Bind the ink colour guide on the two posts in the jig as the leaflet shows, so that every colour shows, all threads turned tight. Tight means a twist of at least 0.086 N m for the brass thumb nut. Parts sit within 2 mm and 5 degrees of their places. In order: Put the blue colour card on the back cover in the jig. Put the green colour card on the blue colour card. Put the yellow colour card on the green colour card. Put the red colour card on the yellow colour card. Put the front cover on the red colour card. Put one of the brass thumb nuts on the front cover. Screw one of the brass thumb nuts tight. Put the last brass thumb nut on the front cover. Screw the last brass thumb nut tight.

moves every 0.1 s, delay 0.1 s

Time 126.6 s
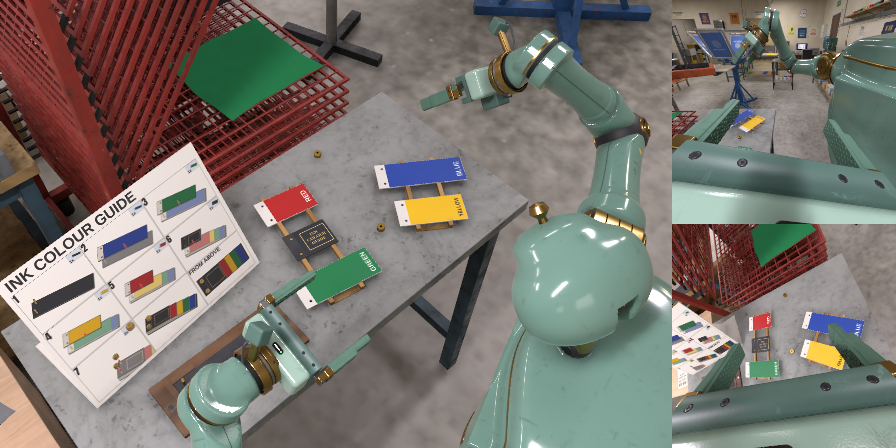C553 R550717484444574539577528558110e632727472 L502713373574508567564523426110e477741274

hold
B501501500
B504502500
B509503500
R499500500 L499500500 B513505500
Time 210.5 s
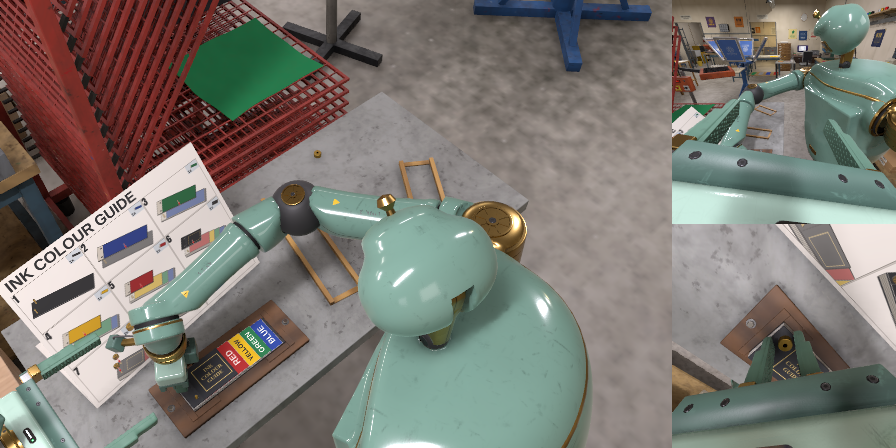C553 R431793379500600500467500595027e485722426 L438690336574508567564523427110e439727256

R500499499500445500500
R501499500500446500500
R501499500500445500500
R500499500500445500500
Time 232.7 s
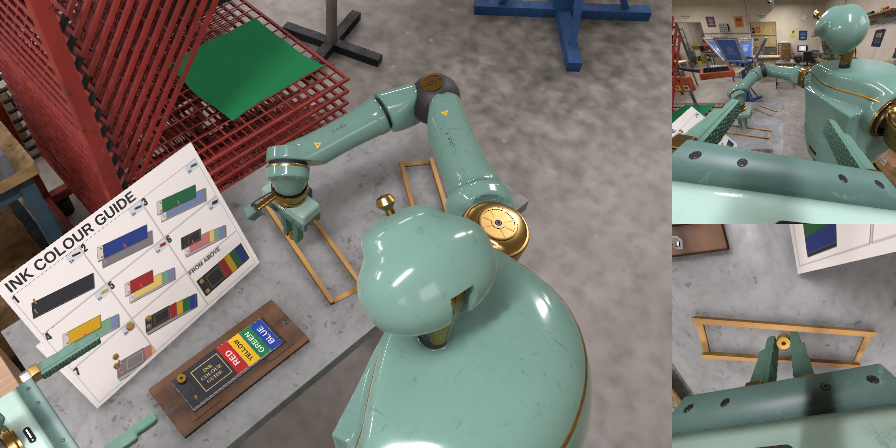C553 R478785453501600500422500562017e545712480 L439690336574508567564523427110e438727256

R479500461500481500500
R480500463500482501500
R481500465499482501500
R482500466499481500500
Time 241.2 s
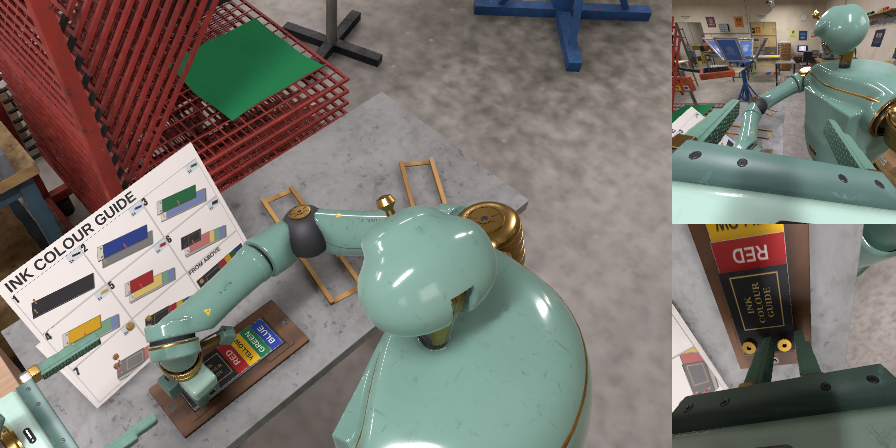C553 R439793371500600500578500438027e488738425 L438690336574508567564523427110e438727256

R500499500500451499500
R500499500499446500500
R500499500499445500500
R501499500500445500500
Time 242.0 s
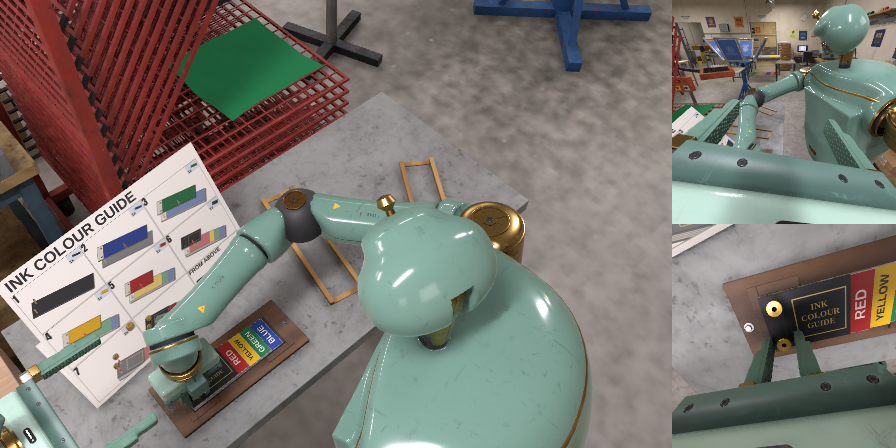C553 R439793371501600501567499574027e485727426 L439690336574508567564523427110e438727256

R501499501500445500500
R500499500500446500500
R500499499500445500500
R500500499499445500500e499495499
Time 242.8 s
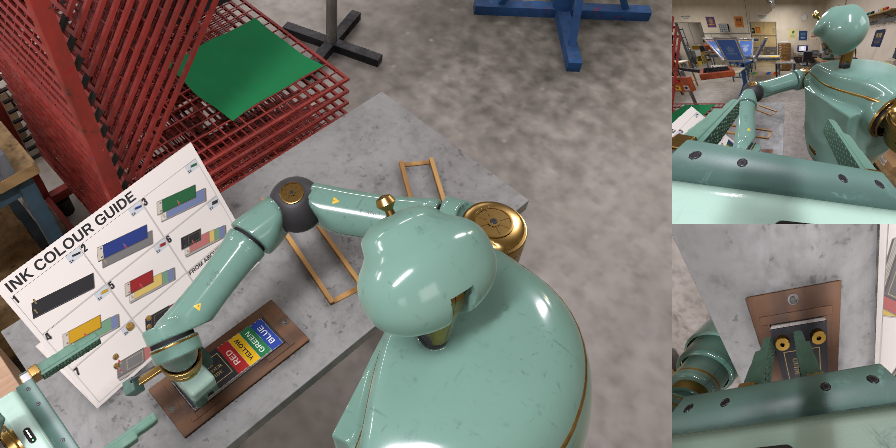C553 R439793372501600500428500570027e484719425 L438690336574508567564523427110e438727256

R500500500500446500500
R500500500500445500500
R500499500499445500500
R501499500500445500500
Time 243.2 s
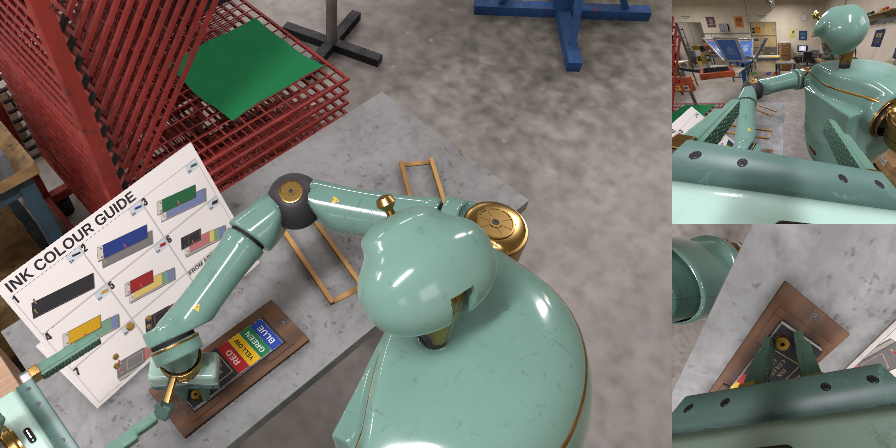C553 R439793372500600501401500485027e484715424 L439690336574508567564523427110e438727256

R500499500500446500500
R500499499500446500500
R500499499500447500500
R501500500500455500500
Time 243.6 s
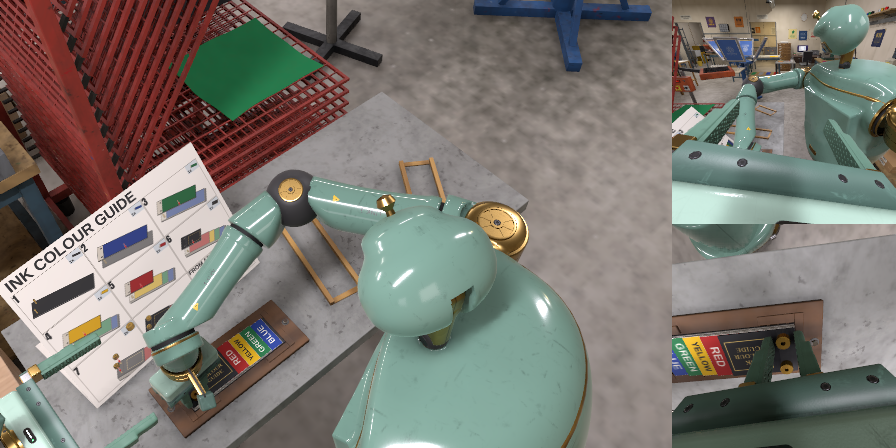C553 R439793371500600500443500418027e484713423 L439690336574508567564523427110e438727256

R501500500500467500473
R501499500500481500500
R500499500500492500500
R500499500
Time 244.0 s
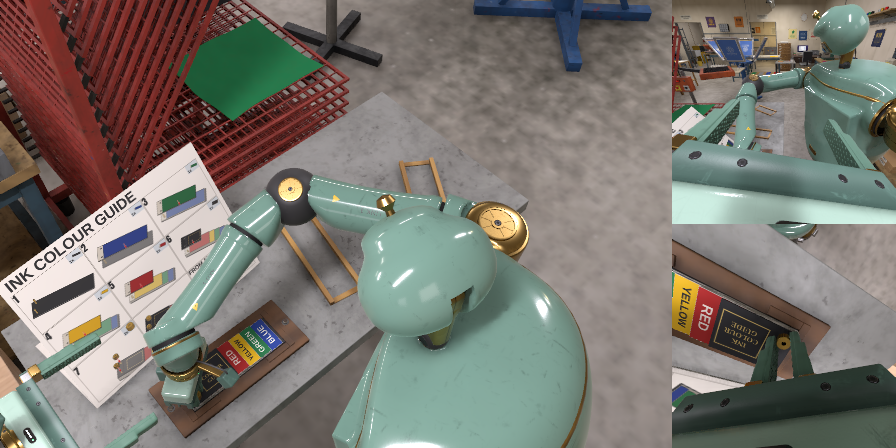C553 R439793371500600500489500401017e484711423 L439690336574508567564523427110e438727256

hold
hold
R501499500500512500500
R501499500500526500500
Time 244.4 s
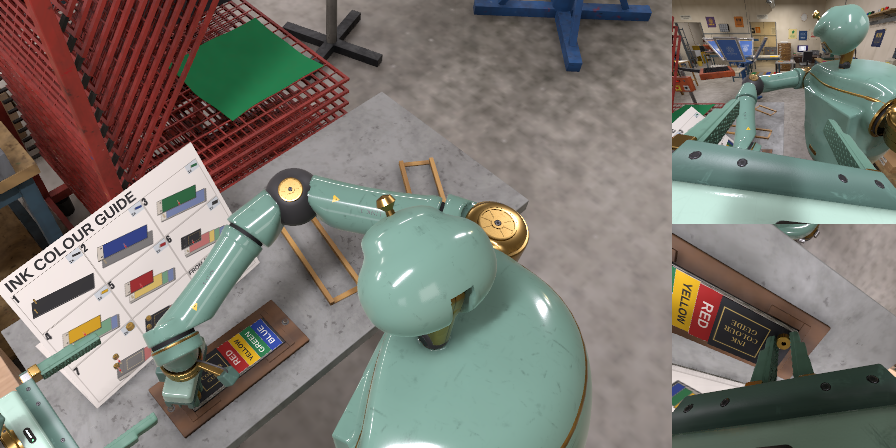C553 R439793371500600500490500400017e484711423 L438690336574508567564523427110e438727256

R501499500500539500500e500506502
R500499500500547500500
R500500500500551500500
R501499500500552500500
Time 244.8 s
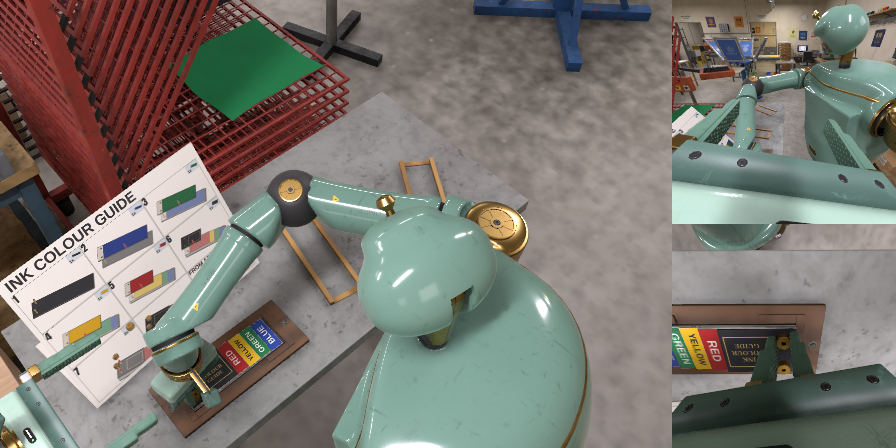C553 R439793371500600500435500424017e484713424 L439690336574508567564523427110e438727256

R501499500500552500500
R501500500500553500500
R500500500500553500500
R500500500500552500500e501509502
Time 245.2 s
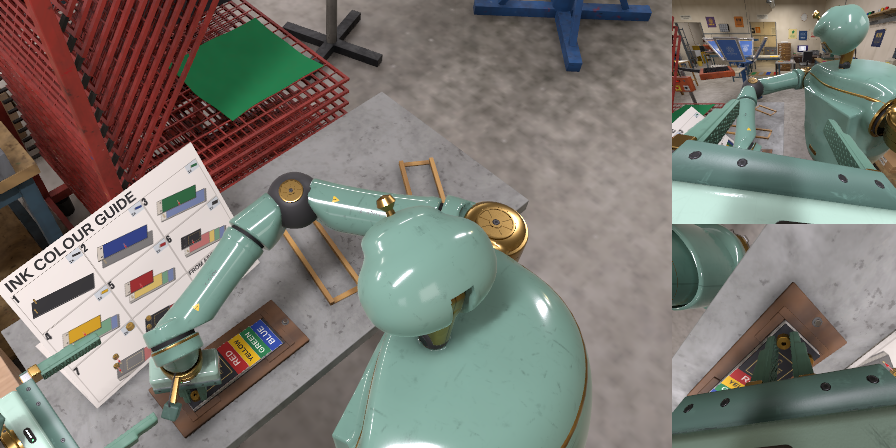C553 R439793371500600500400500492017e484715424 L439690336574508567564523427110e438727256

R500500500500552500500
R500500500500552500500
R500500500500552500500
R500500500500553500500
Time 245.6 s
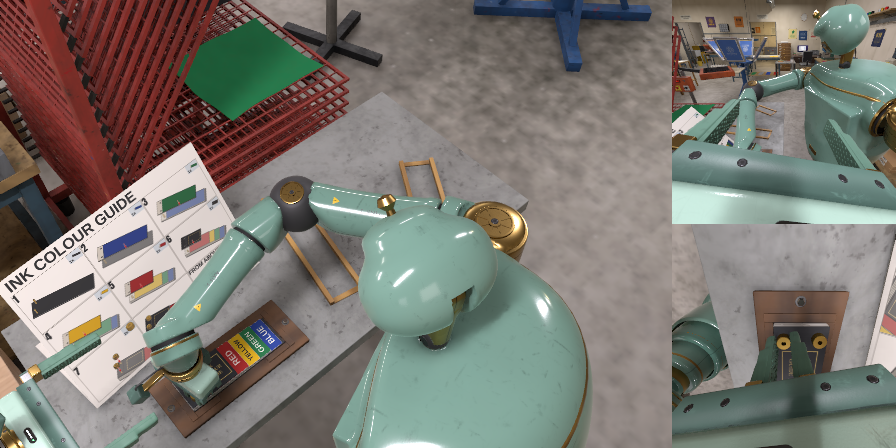C553 R439793371501600500423500564017e484718425 L439690336574508567564523427110e438727256

R500500500500553500500
R500500501500552500500
R500500501501552500500e502512502
R500500501501552500500
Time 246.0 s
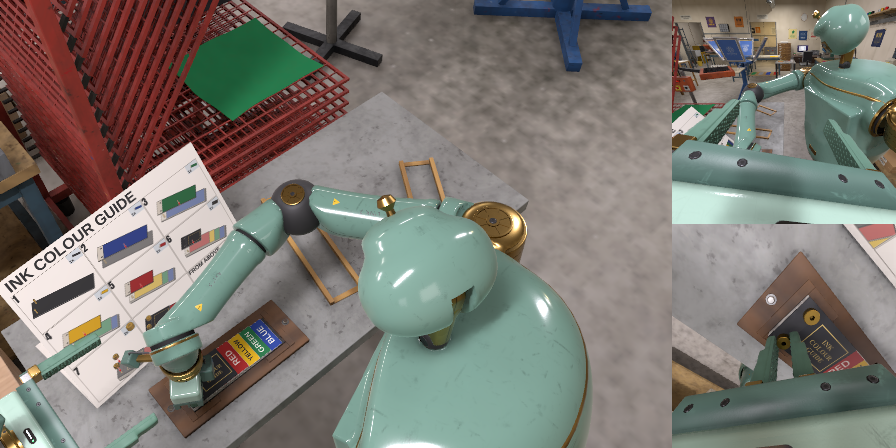C553 R439793371501600500490500600017e485722426 L439690336574508567564523427110e439727256

R500500501501553500500
R500501502500553500500
R500501502501552500500
R500501502501553500500
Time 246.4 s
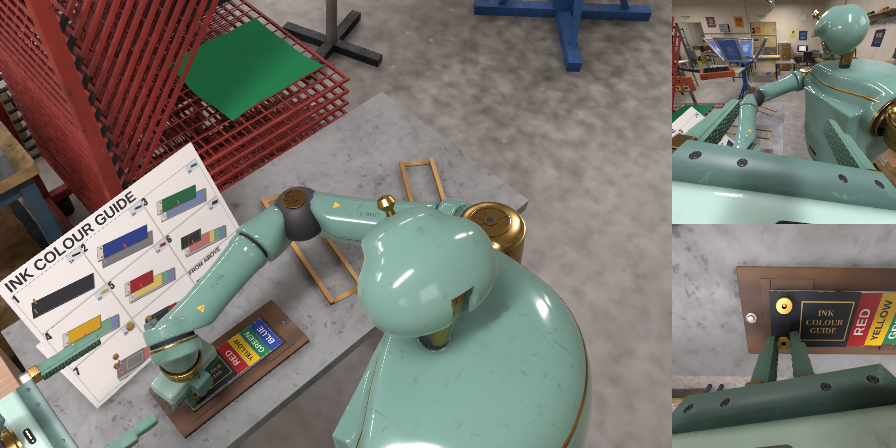C553 R439793371501600499564500577017e485726426 L439690336574508567564523427110e438727256

R500501502501552500500
R500501503501552500500
R501501503501552500500
R501501503501553500500
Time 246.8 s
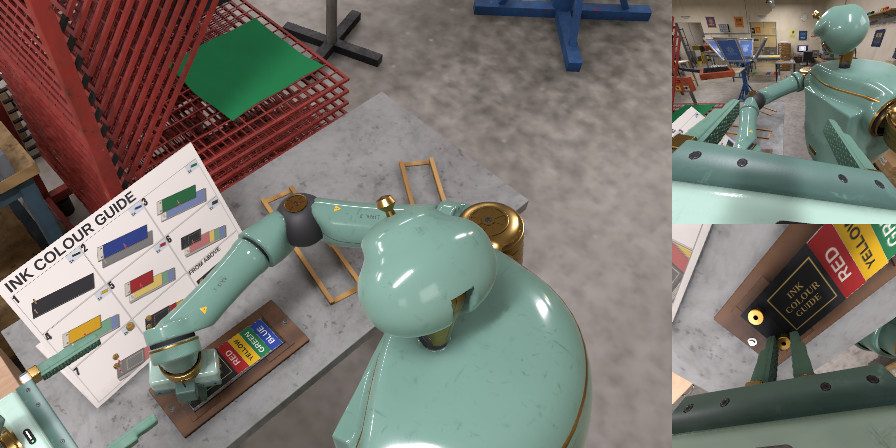C553 R439793371501600500599500510017e486731426 L439690336574508567564523427110e438727256

R501501502500552500500e504515499
R501501502500551500500
R501501502500543500500
R501501502500532499510
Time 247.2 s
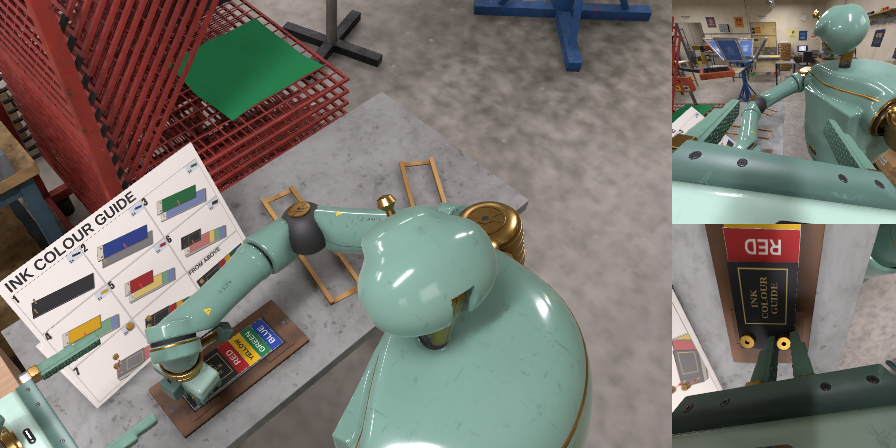C553 R439793371500600500579500439017e487736426 L438690336574508567564523427110e439727256

R501501502500518499500
R501501501500507500500
hold
hold
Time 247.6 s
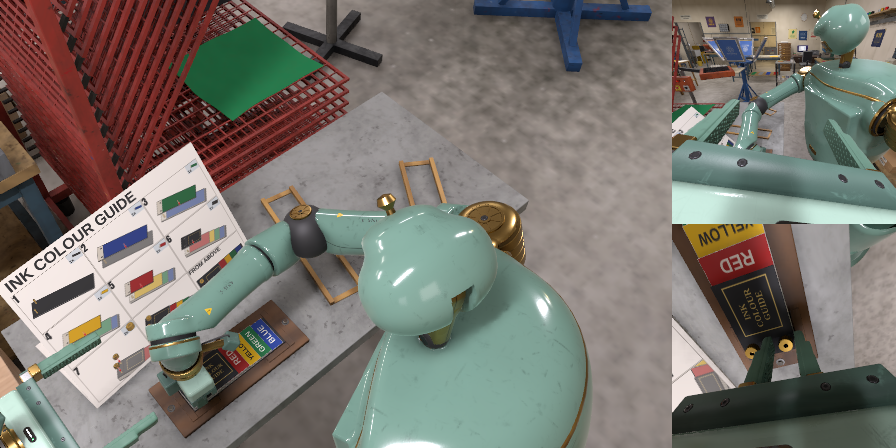C553 R439793372500600499563499422027e488738425 L439690336574508567564523427110e439727256

hold
hold
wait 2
R501499500500488500500
R501499500500474500500
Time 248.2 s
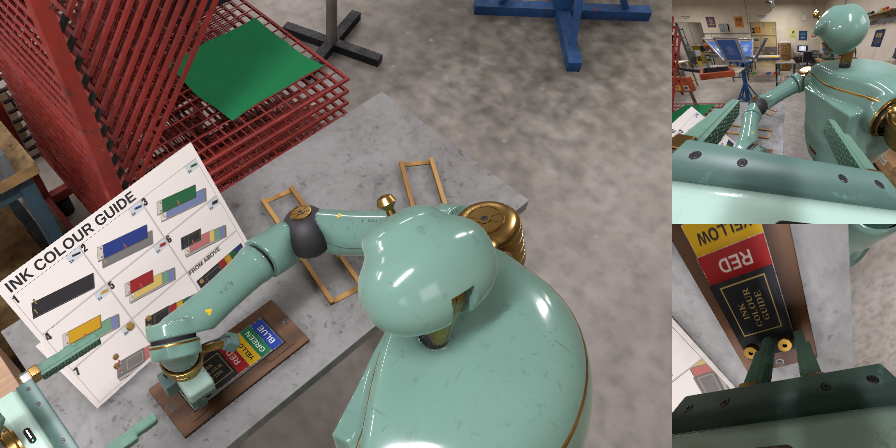C553 R439793371500600499565499424027e488738425 L439690336574508567564523427110e439727256

R500499500500462500500
R500499500500453500500
R500499500500448500500
R500499500500447500500
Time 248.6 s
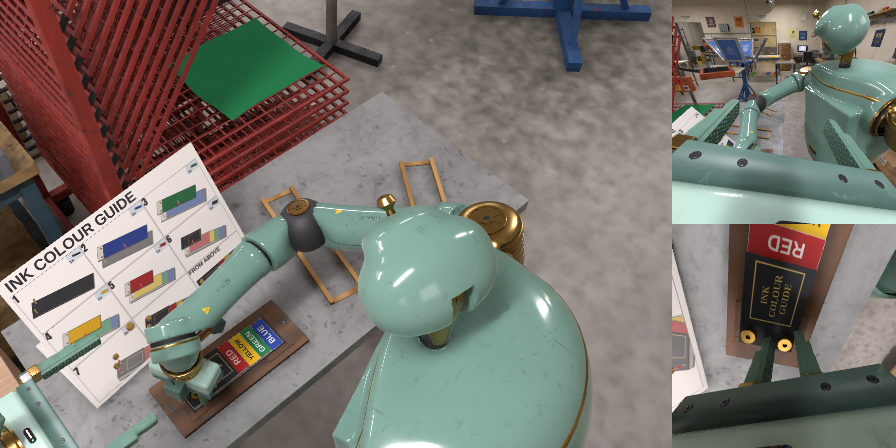C553 R439793371500600500596500474027e487734426 L439690336574508567564523427110e439727256

R500499500500447500500
R501499500499448500500
R501499500499448500500
R500499500500448500500e498492499
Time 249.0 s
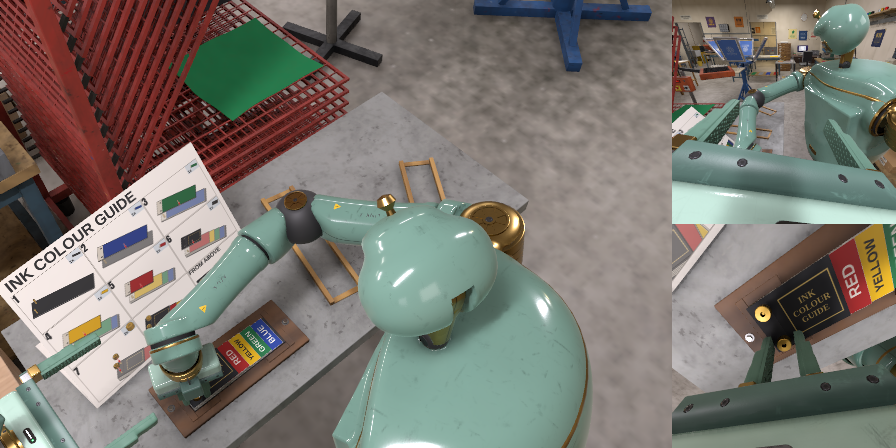C553 R439793372501600500587500550027e486729426 L439690336574508567564523427110e439727256

R500499499500448500500
R500499500500448500500
R501499500500448500500
R501499500500448500500
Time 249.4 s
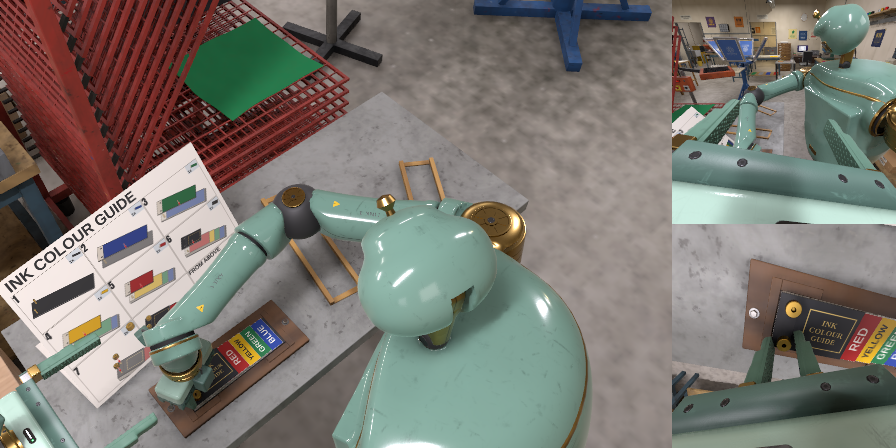C553 R439793372501600500526499597027e485725426 L438690336574508567564523427110e439727256

R500499500499448500500
R500499500499447500500
R500499499500448500500
R500499499500447500500
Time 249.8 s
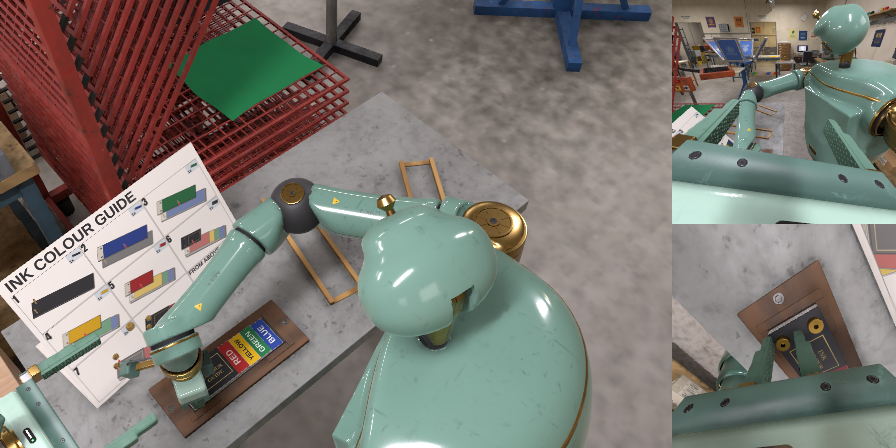C553 R439793372501600500451500587027e485721426 L438690336574508567564523427110e439727256

R500499500500447500500
R501499501500449500500
R501500500500449500500
R500499500500448500500
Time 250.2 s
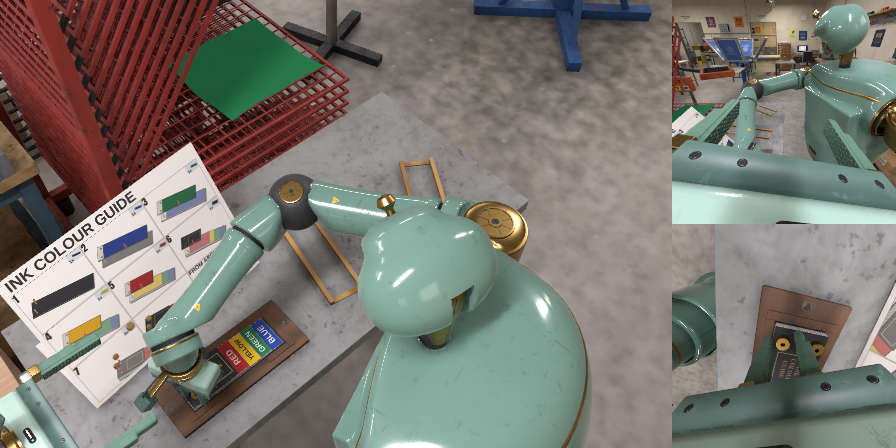C553 R439793372500600501404500527027e484717424 L439690336574508567564523427110e439727256

R500499500500447500500
R501499500500447500500e500498500
R501499499500447500500
R500500500500448499500
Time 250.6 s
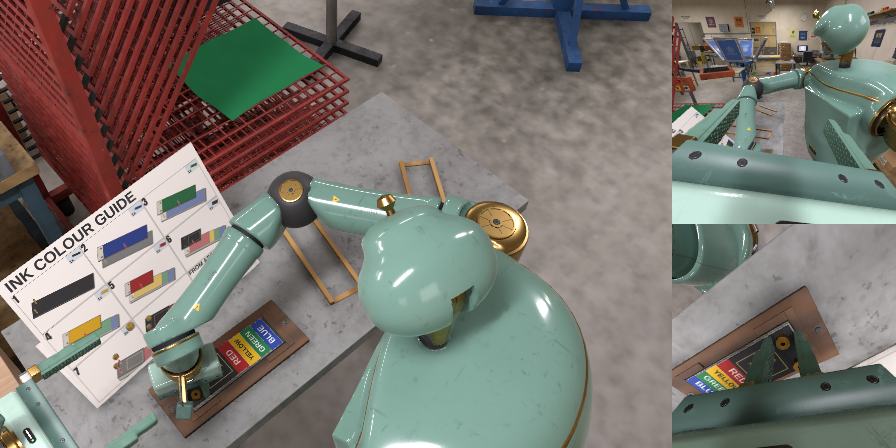C553 R439793371500600500413500451027e484714424 L439690336574508567564523427110e439727256

R500499500500448499500
R500499499500449500500
R501499499500457500500
R501500500500468500473
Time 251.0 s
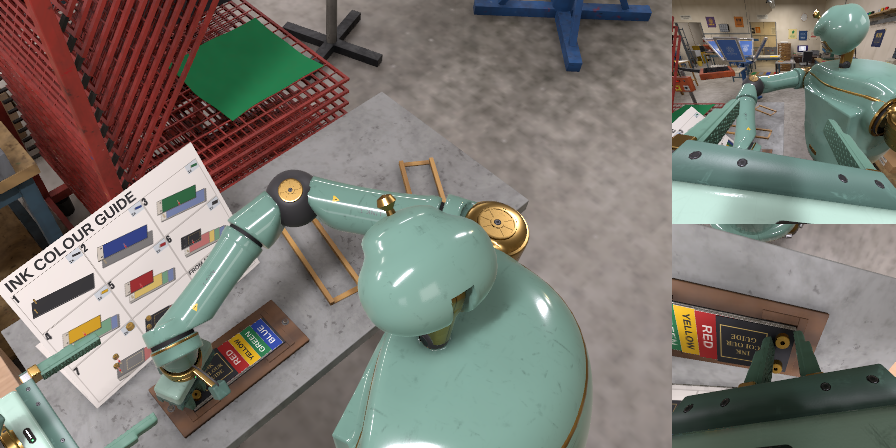C553 R439793371500600500470500404027e484712423 L438690336574508567564523427110e439727256

R500500500500482500500
R500499500500493500500
hold
hold
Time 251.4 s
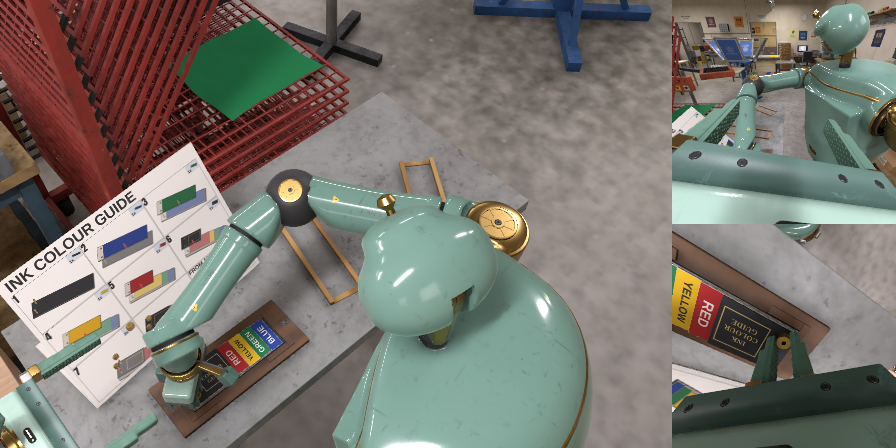C553 R439793371500600500494500400017e484712423 L438690336574508567564523427110e439727256

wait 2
R501499500500512500500
R501499500500526500500
R501499500500539500500
R500499500500547500500
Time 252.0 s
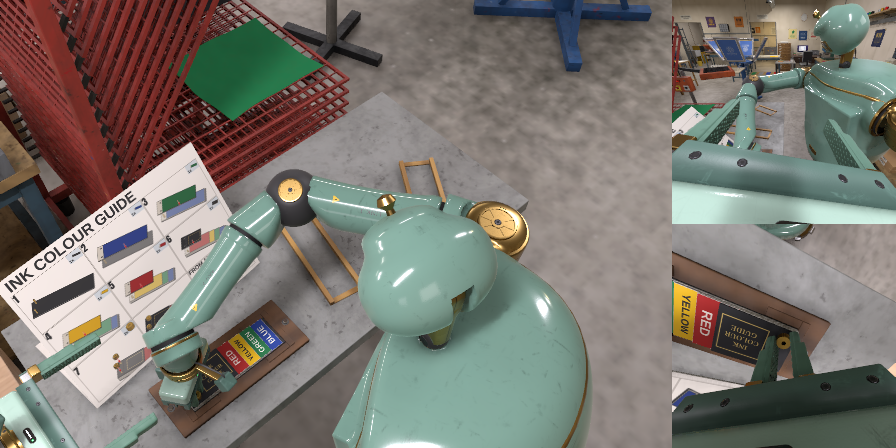C553 R439793371500600500475500403017e484712423 L438690336574508567564523427110e439727256

R500500500500551500500
R501500500500552500500
R501500500500552500500e501508504
R501499500500552500500
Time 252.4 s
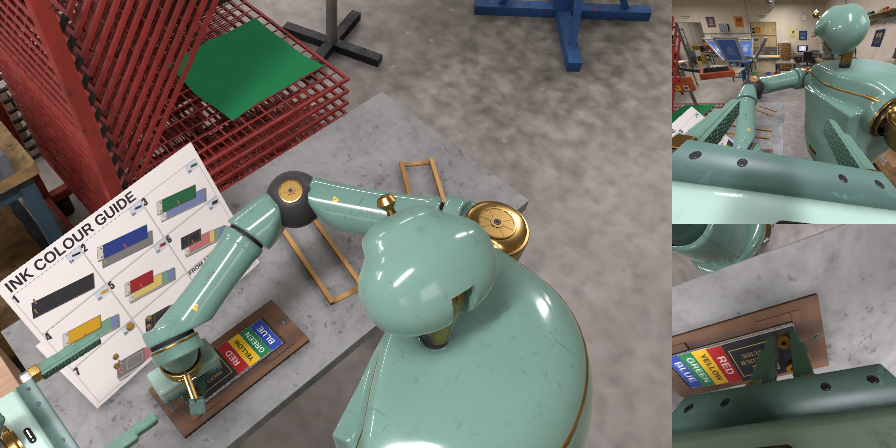C553 R439793371501600500417501445017e484714423 L439690336574508567564523427110e439727256

R500500500500552500500
R500500500500552500500
R500500500500553501500
R500500500500553501500
